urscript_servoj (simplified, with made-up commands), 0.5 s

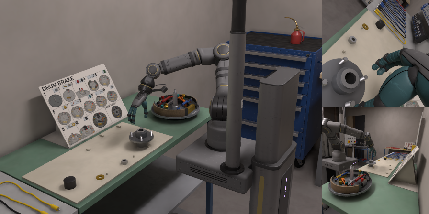R joints 70 52 93 117 -25 49 -52, 408 116 988, 0 1 -100, 16 99 1, 64, tips 13 1 104, 20 77 106, 6 78 106. Torso joints 548. Base. Camera -596 1320 1689, 55 -74 -38, -81 -58 -3
servoj([1.2290, 0.9105, 1.6222, 2.0429, -0.4305, 0.8501, -0.9135])
rq_move(54)
set_thumb([0.013, 0.001, 0.104])
set_index([0.020, 0.077, 0.106])
set_middle([0.006, 0.078, 0.106])
set_torso([0.548])
set_base([0.000, 0.000, 0.0000])

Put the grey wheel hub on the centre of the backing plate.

servoj([1.2079, 0.9137, 1.6179, 2.1075, -0.4371, 0.8031, -0.9114])
set_index([0.020, 0.077, 0.105])
